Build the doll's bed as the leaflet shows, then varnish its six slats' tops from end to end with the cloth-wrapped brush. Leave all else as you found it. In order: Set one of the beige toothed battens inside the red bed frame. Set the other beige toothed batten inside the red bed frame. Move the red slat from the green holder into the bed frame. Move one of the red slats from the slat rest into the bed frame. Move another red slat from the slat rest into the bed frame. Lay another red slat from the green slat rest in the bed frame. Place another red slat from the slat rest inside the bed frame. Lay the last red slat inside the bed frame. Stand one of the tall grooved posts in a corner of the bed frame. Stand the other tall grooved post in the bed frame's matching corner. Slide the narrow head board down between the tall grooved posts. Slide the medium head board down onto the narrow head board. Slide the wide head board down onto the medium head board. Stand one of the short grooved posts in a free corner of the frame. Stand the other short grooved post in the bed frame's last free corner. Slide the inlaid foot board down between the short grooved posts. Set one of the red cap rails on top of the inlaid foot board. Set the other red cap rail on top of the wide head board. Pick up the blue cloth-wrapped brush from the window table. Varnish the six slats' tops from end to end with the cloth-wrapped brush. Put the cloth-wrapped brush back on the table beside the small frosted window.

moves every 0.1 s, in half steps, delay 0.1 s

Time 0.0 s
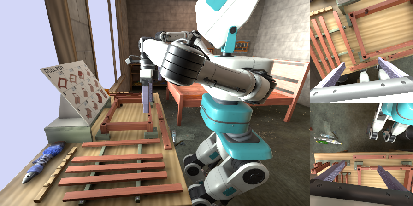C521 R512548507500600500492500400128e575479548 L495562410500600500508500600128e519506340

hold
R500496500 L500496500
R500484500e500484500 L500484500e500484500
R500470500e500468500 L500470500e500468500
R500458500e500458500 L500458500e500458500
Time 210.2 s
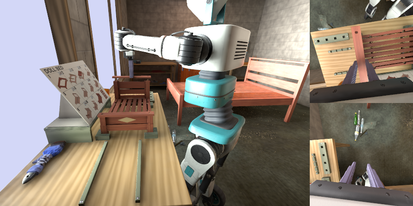C521 R569543570500600500599500486044e641492555 L461546507501600500508500400031e467490433

hold
hold
hold
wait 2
L500508500
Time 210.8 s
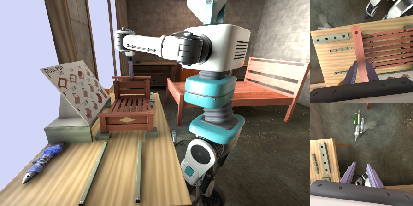C521 R569543570500600500599500486044e641492555 L460547507500600500508500400031e467490434

L499514497498500499500
L499518497
L500516500
L500516500
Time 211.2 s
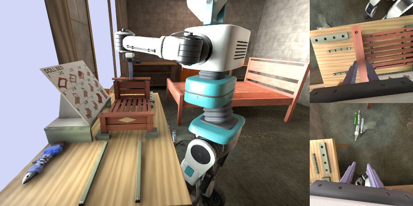C521 R569543570500600500599500486044e641492555 L460550507501600499508499400031e467491434

L500514500
L500508500
hold
hold
L501504498500500500529
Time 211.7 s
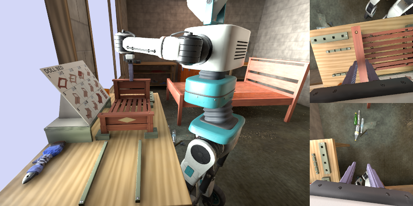C521 R569543570500600500599500486044e641492555 L460552507501600499508499400031e467492434

hold
L500504500
hold
hold
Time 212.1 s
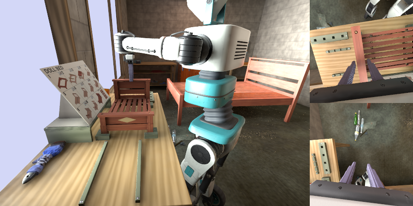C521 R569543570500600500599500486044e641492555 L460552507501600499508499400045e467492433

hold
L500486500
L501466498
L497454480500504500500
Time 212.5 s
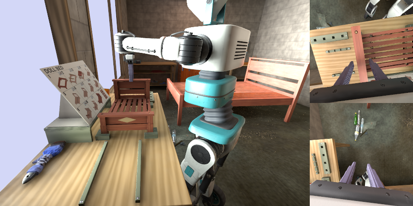C521 R569543570500600500599500486044e641492555 L460551507501600499508499400060e467492433

L489460449500514500500
L482480418499522502500
L479506396499528502500
L478524387499530502500
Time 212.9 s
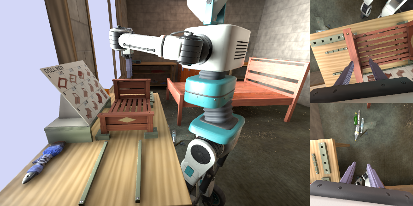C521 R569543570500600500599500486044e641492555 L458544497499600499498499400060e462489424

L477530385497532501500
L476530382497532501500
L476530382499532502500
L476530382499530502500
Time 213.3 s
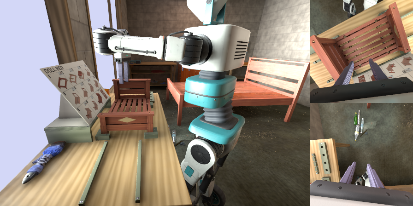C521 R569543570500600500599500486044e641492555 L453549472497600500475499403060e456493398

L477530385499530502500
L477530385497532501500
L477528385499532502500
L477528385499530502500
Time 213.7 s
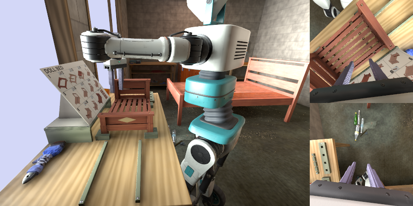C521 R569543570500600500599500486044e641492555 L448556446495600501453498412060e458497372

L478528383499530502500
L477528385499532502500
L476528386501532503500
L476528386501532503500
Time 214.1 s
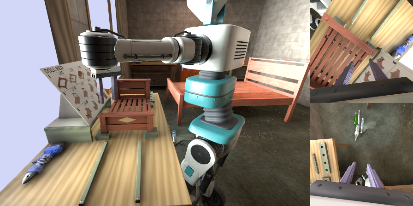C521 R569543570500600500599500486044e641492555 L443562421494600503433498425060e470499348

L475528386501532503500
L467530387501532503500e567498440
Re503494499 L460530391501532503500e555500456
L449528396501532503500e538502472
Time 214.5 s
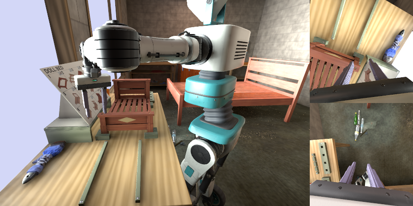C521 R569543570500600500599500486044e641492555 L437568396493600506418498443060e486498331

L439528400501532503500e523500485
L428528407501530503500e501502498
L421526415501530503500
L414526421501530503500
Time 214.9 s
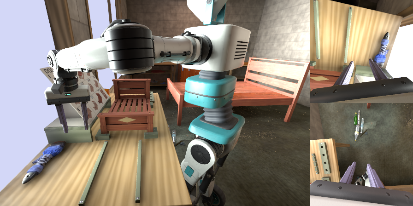C521 R569543570500600500599500486044e641492555 L424574374493599510407497464060e491499328

L410526428501530503500
L412524437501526503500
L422522445499522502500
L441522459499518502500
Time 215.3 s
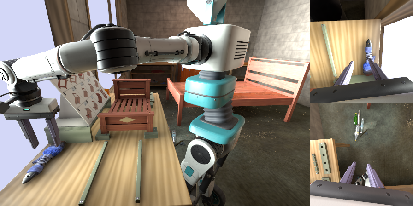C521 R569543570500600500599500486044e641492555 L407579359495599513402497482060e481499335

L463526478499512502500
L480522490499506502500
hold
hold
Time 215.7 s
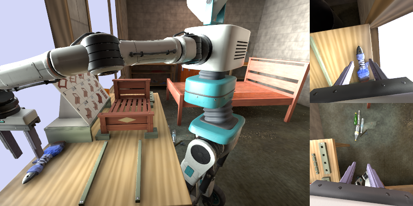C521 R569543570500600500599500486044e641492555 L396585351496599514400497493060e472502345

hold
L500500500
hold
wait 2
L502522501
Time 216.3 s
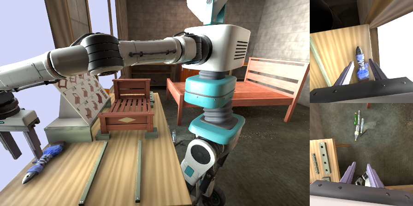C521 R569543570500600500599500486044e641492555 L396585351495599513400496494060e472502345

L504546500
L504560500500498500500
L504562500
L502554501
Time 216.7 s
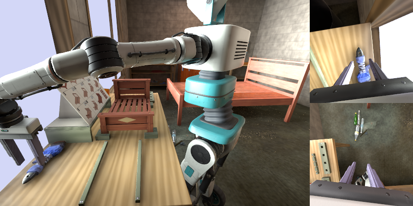C521 R569543570500600500599500486044e641492555 L396593351496599513400496493060e471504346

L500540500
L500520500
L500506500
hold
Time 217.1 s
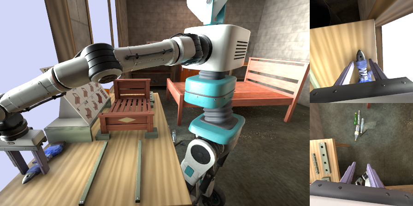C521 R569543570500600500599500486044e641492555 L397602351495599513400496493060e469507349

hold
R491486490500496500500
R481472476500492500500
R463470456500486500500
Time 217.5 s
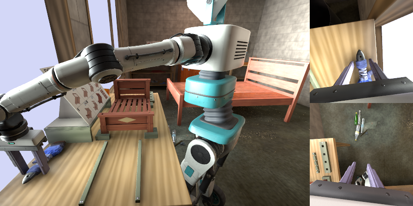C521 R568542570500600500599500487044e640491555 L397602351495599513400496493060e469507349

R449474438500480500500
R436476425500476500500
R431476416500472500500e430472510
R428474413500472500500e419466506
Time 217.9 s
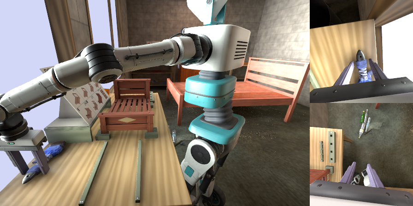C521 R556536555500600500600500504044e630488557 L397602351495599513400496493060e469507349

R429474411500472500500e414470502
R427474411499472502500e412474497
R428474413497472501500e410472490
R428474413497472501500e406472482
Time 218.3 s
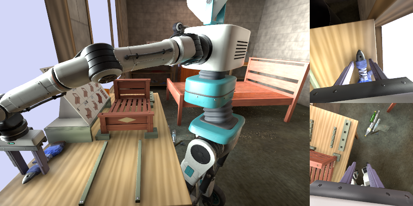C521 R540530535500600501597500525044e612481558 L397602351495599513400496493060e469507349

R428474413499472502500e405470473
R430474414500472500500
R431474416500472500500
R438478427499476502500
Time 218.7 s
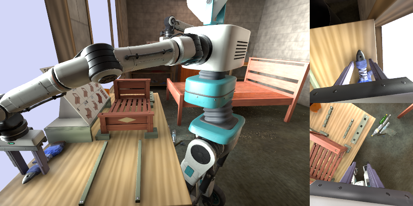C521 R526525519501600500590499543044e591474552 L397602351495599513400496493060e469507349

R450484439499480502500
R467500458499486502500
R479512475499492502500
R491512490
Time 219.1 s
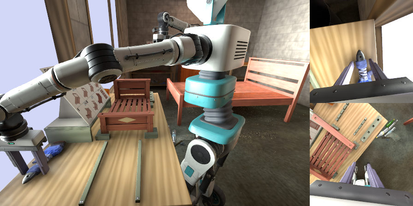C521 R514522504500600501582499557044e576471544 L397602351495599513400496493060e469507349

hold
hold
hold
L500500500500500500460
L500500500500500500460
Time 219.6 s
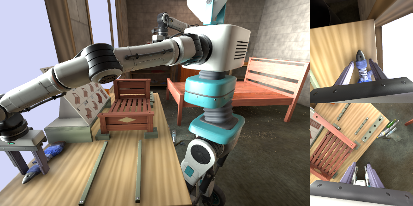C521 R514523504500600500582500557044e575472544 L397602351495599513400496493060e469507349

L500500500500500500460
hold
hold
L500500500500500500460
hold
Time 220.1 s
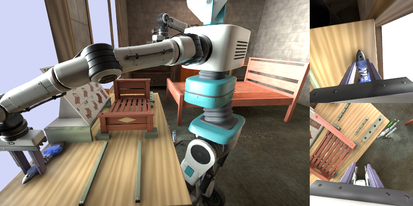C521 R514523504500600500582500557044e575472544 L397602351495599513400496493039e469507349

hold
L500488500
L500466500
R500500500 L500442500
L500428500
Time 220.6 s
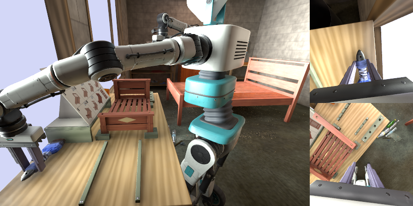C521 R514523504500600500582500557044e575472544 L397598351495599513400496493039e470506348

L502422501
L504420500503502499500
L517418496503506499500
L531418492504512501500
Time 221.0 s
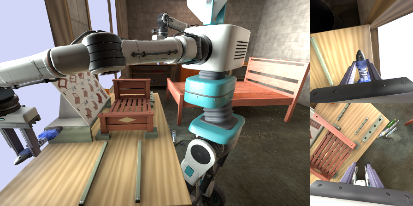C521 R514523504500600500582500557044e575472544 L398580351496599514400496494039e474501343

L552426487504520501500
Re498500499 L579440483506530500500e569502441
L599454492509538499500
L610466515509544499500
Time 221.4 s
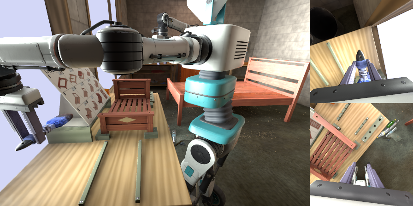C521 R514523504500600500582500557044e575472544 L411565348497598517401495512039e486499331

L599470548507544498500
L578468583506538500500
L556466607506532500500e508504496
L542468616506528500500e485504507
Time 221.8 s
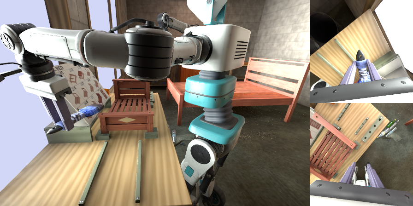C521 R514523504500600500582500557044e575472544 L430558360501598521409492540039e500500323

L532468621506524500500e471502515
L530468620504522500500
L528468619504524501500
L527468617502524501500
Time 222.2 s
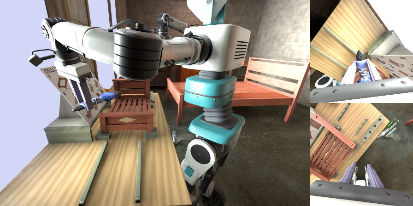C521 R514523504500600500582500557044e575472544 L437551385504597523418490556039e495500325

L525464616499526502500
L521462615497528501500
L517460613493530502500
L514458610490532505500
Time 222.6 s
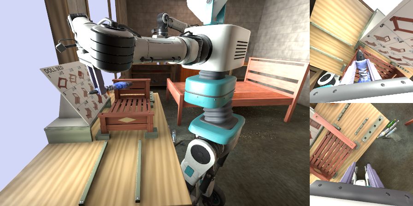C521 R514523504500600500582500557044e575472544 L442544408506598521429490570039e481498336

L509454608486534508500e425470604
L505452607486536510500e430466619
L503454599486534510500e445466618
L503464589488530508500e463468604
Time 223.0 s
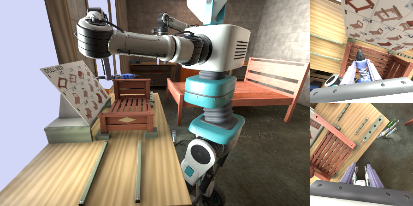C521 R514523504500600500582500557044e575472544 L444533434505600507453496588039e463492359

L501478566491524507500e481468574
L500500539495516507500e493474540
L499512519
L500508506500502500500
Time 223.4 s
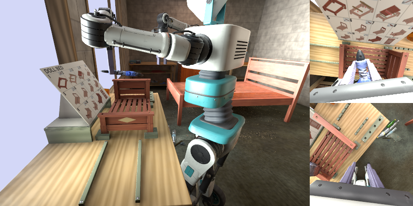C521 R514523504500600500582500557044e575472544 L445530447500600500467500594039e458486376

hold
hold
hold
B500500497
B500500489
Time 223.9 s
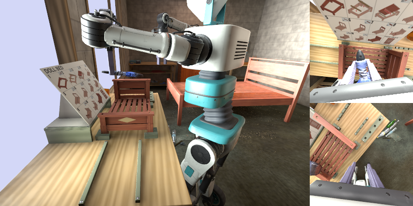C521 R514523504500600500582500557044e575472544 L445531447500600500467500595039e458486377

L502500501 B500500478
R501500503 B500500466
L501500503 B500500455
B500500446
